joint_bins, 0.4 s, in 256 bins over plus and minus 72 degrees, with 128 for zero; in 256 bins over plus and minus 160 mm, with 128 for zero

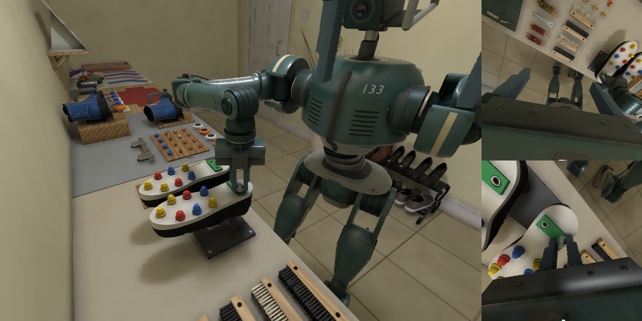R joints 88 37 -80 116 -88 98 -144, 384 -111 173, 0 0 -100, -68 73 0, 17. L joints 148 14 -131 59 -34 105 -148, 470 151 481, 0 0 -100, 0 -100 0, 110. Torso joints 369. Base. Camera 728 203 527, -63 -58 -52, -68 74 1

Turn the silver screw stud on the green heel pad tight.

130 128 126 128 129 127 139 0 128 128 128 128 128 128 128 255 128 128 128 128
